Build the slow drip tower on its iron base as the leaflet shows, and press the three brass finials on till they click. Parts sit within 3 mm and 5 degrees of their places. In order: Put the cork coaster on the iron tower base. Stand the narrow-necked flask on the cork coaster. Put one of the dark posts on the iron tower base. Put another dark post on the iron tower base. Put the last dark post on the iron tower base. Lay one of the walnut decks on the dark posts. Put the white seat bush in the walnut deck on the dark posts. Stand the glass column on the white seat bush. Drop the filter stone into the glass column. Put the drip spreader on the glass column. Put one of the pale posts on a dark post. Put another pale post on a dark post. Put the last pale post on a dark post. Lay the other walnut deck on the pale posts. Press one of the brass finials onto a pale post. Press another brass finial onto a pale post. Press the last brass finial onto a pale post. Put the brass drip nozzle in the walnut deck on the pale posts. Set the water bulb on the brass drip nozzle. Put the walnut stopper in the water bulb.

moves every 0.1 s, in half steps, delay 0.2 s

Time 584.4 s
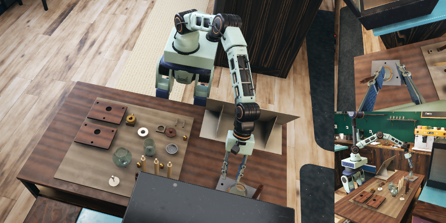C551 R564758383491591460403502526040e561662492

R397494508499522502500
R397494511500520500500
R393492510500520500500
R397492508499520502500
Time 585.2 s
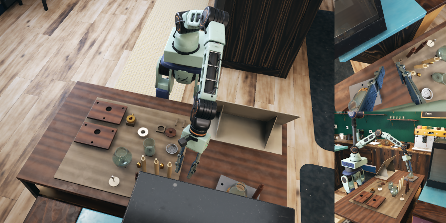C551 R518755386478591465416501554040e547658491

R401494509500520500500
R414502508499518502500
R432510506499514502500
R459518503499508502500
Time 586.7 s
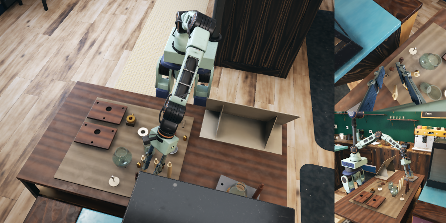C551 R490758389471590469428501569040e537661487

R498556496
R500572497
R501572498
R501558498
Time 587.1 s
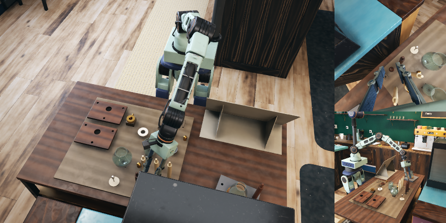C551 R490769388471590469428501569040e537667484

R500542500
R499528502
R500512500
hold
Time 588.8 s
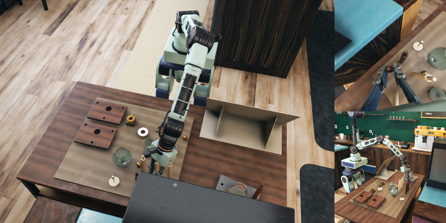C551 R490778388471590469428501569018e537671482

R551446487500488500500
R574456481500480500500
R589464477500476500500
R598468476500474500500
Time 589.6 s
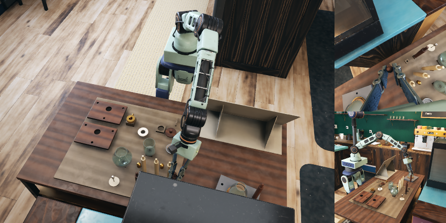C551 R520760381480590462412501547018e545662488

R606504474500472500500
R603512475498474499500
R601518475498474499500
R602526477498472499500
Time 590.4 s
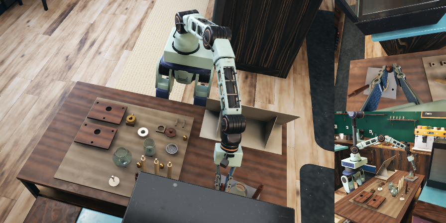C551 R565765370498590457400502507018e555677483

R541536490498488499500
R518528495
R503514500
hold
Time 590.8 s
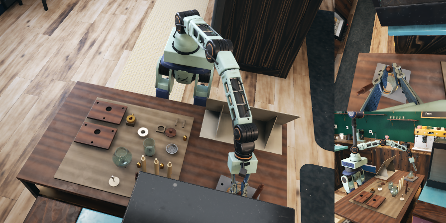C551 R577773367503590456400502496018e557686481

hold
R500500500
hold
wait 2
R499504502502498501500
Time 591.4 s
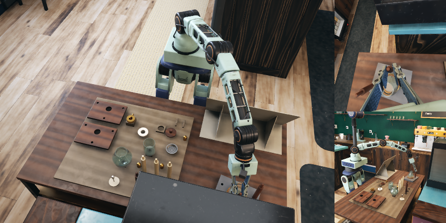C551 R577774367504590456400502496018e557686480

R499508502
R499510502
R499510502
R500510500
R500512500
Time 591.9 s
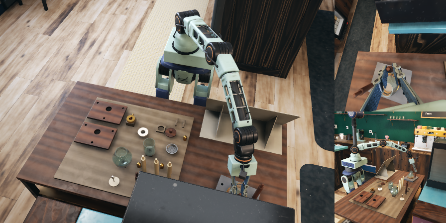C551 R577776368504590457400502495018e557687480

R500512500
R500510500
R500510500
R500510500
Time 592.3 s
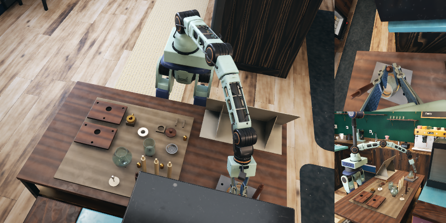C551 R577778368504590457400502495018e557689480

R500512500
R500510500
R500508500
hold
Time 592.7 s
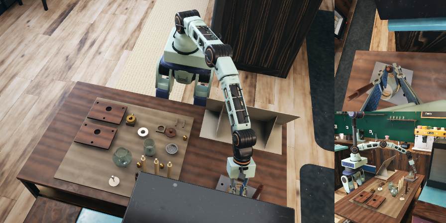C551 R577781368504590457400502496018e557690480

hold
R500504500500500500518
hold
hold
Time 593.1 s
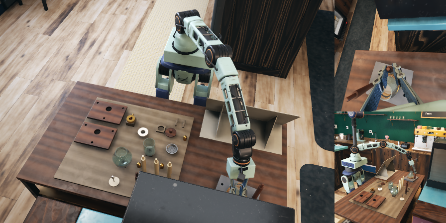C551 R577781368504590457400502496018e557690480

hold
hold
hold
hold
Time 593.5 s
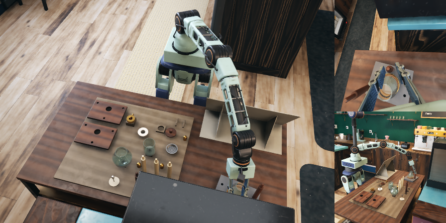C551 R577781368504590457400502496036e557691479

hold
R500486500
R500468500
R500442500
R499426502
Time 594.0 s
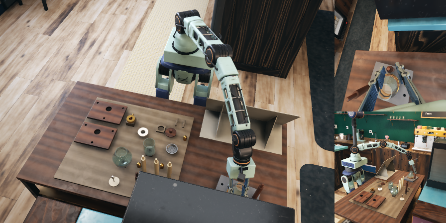C551 R577778368504590456400502495036e557688480

R489424502502502501500
R474438506503502500504
R449460510504506498500
R422478516506508499500
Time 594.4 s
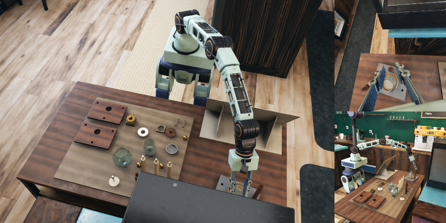C551 R576764368503590457400502496036e556682482

R405488521507510500500e468464507
R398492523510512500500
R394492526510512500500
R392492524507510500500
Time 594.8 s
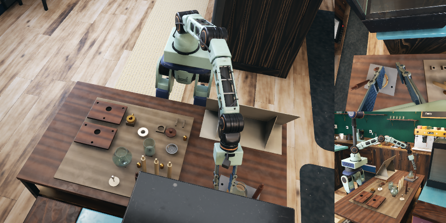C551 R555759373501592461400503504040e548671484

R391494526507510500500
R397494525508512499500
R395494524508512499500
R392494524508512499500
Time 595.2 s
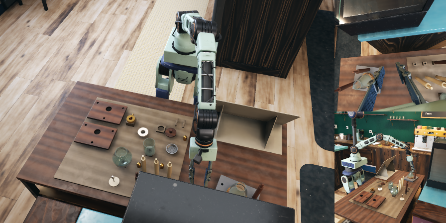C551 R532757378499594466401503512040e537665485

R392492524509510501500
R394492526509510501500
R395494524508512499500
R395494524508512499500
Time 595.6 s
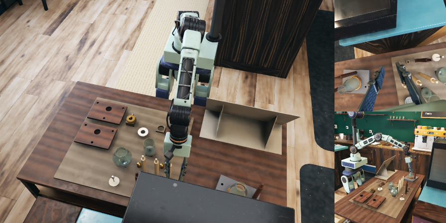C551 R511756383497596472402502519040e529664485

R394494526507510500500
R399494525507510500500
R413500519507510500500
R431510515507508500500
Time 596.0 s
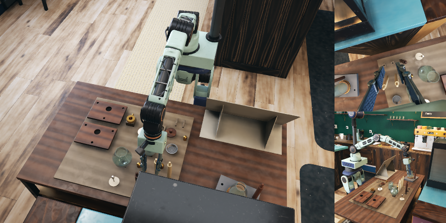C551 R485754389496597478404502528040e515667485

R459522510
R482524505
R496516502
R500504500
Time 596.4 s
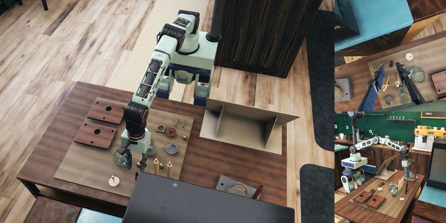C551 R475758391495598481405501532040e509673484

hold
hold
hold
hold
hold
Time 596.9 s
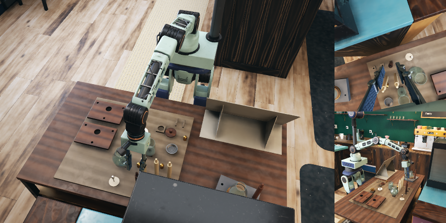C551 R475758391495598481405501532040e509673484

R501512498497500500500
R501530496
R502554497
R501572498
R500572500
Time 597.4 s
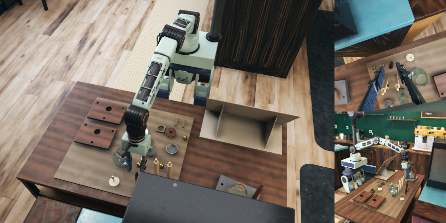C551 R475765390495598480405501532040e509675483

R500556500
R500540500
R500526500
R500514500
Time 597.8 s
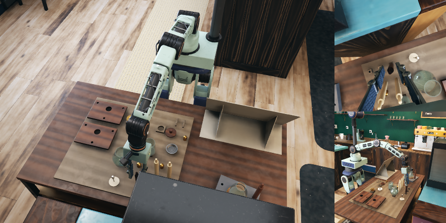C551 R475778390495598480405501532040e509680481

hold
hold
R500500500500500500460
hold
hold
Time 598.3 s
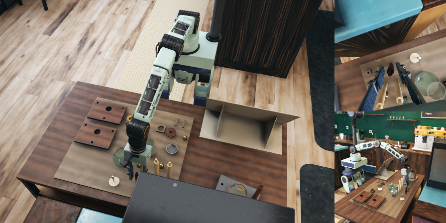C551 R475780390495598480405501532040e508681481

hold
hold
hold
hold
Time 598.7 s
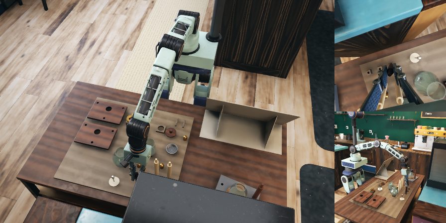C551 R475780390495598480405501532019e508681481

hold
R500486500
R503472500
R510456500
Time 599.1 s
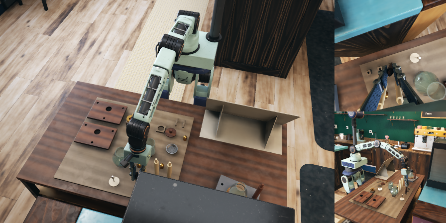C551 R475779390495598480405501532018e508681481

R523452502
R549464503
R575482501
R594494502
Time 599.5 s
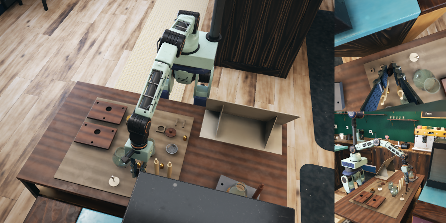C551 R479770390495598480405502532018e512674483

R604498505
R609498506
R605498503e564480506
R606500502e566486507
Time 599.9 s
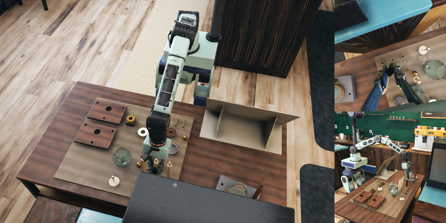C551 R500769391494598480405501532018e525667484

R608500503500498500500
R607500504
R607498504
R608500503
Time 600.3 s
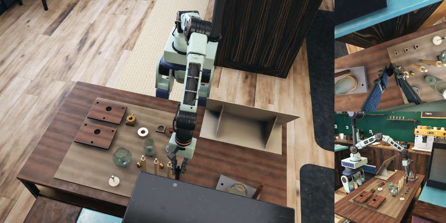C551 R524769392494598480405501531018e539664486

R605500503
R608500503
R604500505
R593502504498498499500
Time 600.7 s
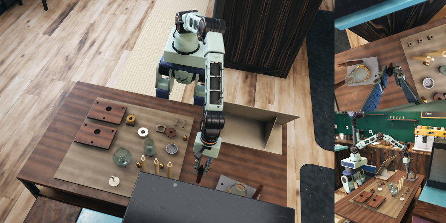C551 R548769393494598481405501531018e551665487

R577504503
R555506502
R533512501
R517520500
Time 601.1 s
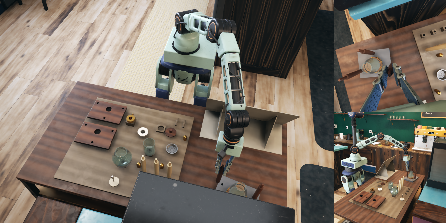C551 R567769394495598480405501530018e559668488

R508524499
hold
R502504501
hold
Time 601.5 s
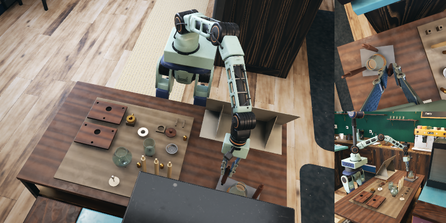C551 R570774394495598480405501530018e561670488

hold
hold
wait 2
R499502502
R499506504
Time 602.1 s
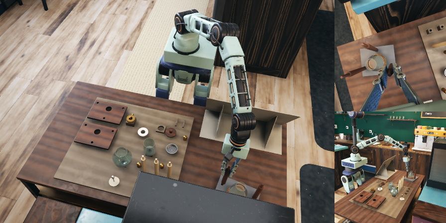C551 R570774394495598480405501530018e561670488

R499508504
R500510503503500500500
R499510502
R498512499500500500500
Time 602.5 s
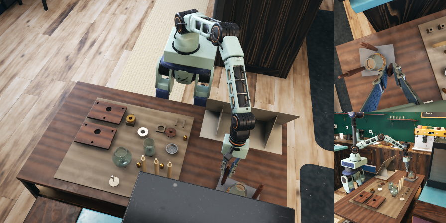C551 R570775395495598480405501530018e561670488

R500510500
R500510500
R500510500
R500510500
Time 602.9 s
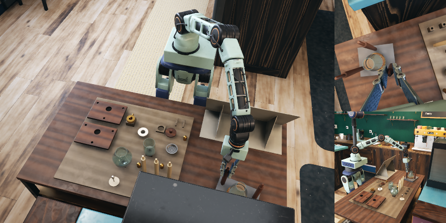C551 R570778395495598481405501530018e561672487

R500510500
R500510500
R500510500
R500510500
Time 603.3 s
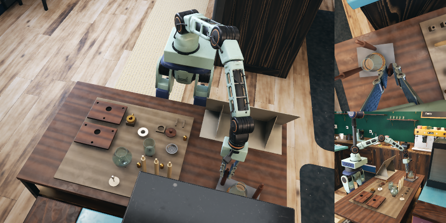C551 R570780395495598481405501530018e561673486

R500508500
hold
hold
R500504500500500500518
hold
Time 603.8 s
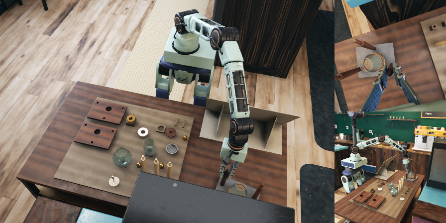C551 R570781395495598481405501530018e561674486

hold
hold
hold
hold
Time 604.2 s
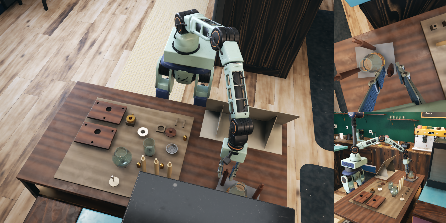C551 R570782395495598481405501530036e561674486

hold
R500486500
R500470500
R500444500
R496426502
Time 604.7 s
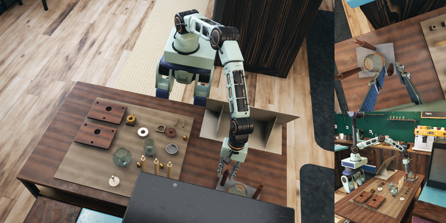C551 R570779395495598481405501530036e561672487

R487422505501504498500
R472436512501508498540
R445460522503514495540
R423482534506522492540
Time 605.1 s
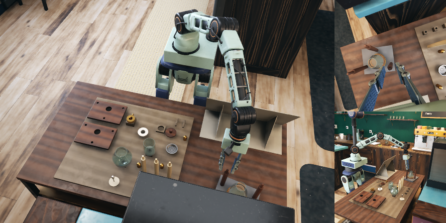C551 R567763396495598481406502533038e558663491

R408496540507526490540
R404498542507526490540
R401498543507526490540
R401498543507526490540
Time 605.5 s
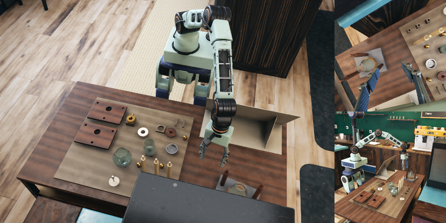C551 R548761405499599485413507550088e548654494

R403500544507526490535e459478510
R403500544506526492500e460484508
R404502542507526493500
R401506543509526491500
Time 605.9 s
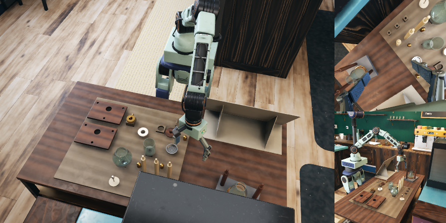C551 R526760414504599489426510566138e538648497

R401508543507526490500
R403510544506526492500
R404512542506526492500
R406516544507526490500
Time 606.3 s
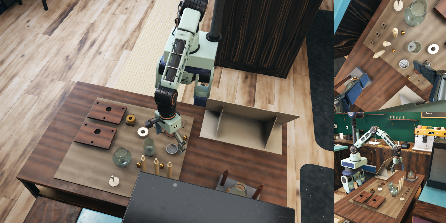C551 R504762424509599493441511580138e526647498

R402518546507528490500
R404520542506528492500
R405522541506526492500
R404526542507526490500
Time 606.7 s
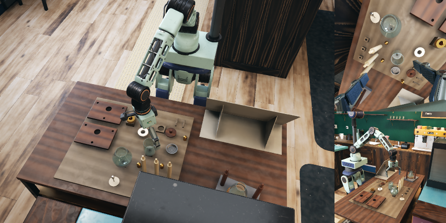C551 R483766433515599495461511591138e514649498

R404528542507528490500
R407530542506528492500
R407532542506526492500
R407534542506526492500
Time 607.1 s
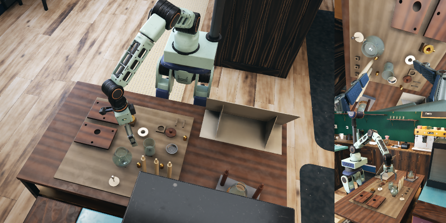C551 R465771441521598496478509597138e503654497

R407536542504526491500
R408534540504526491500
R407536542506528492500
R410536537506526492500
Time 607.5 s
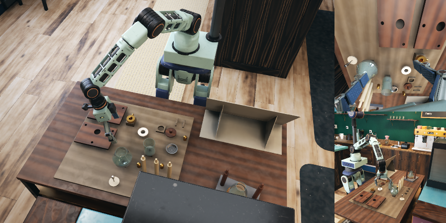C551 R441779451528596495502505600138e484668499

R413534537506524492500
R423532534505522493500
R443532526502518497500
R464530516500512497500
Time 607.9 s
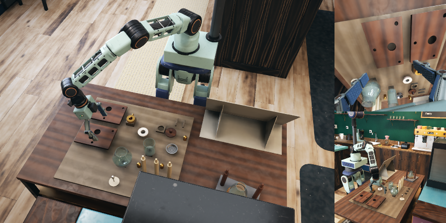C551 R422786459534594494520499598138e469685503

R480528508500506500500
R489528505500502500500
R497518500
hold
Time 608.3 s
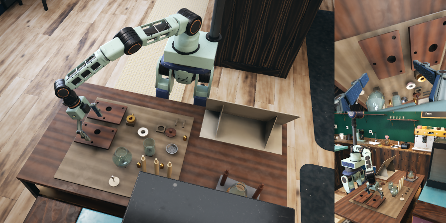C551 R417793462535593492526498597138e464694506

hold
hold
hold
hold
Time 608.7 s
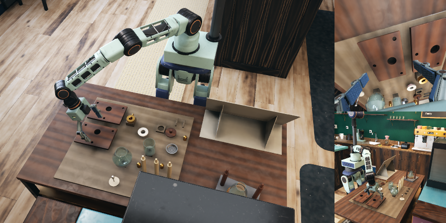C551 R417794462535593492526499597138e464694506

hold
R499506494497500500500
R497514490
R497530490497500500500
R499544494
R500544497
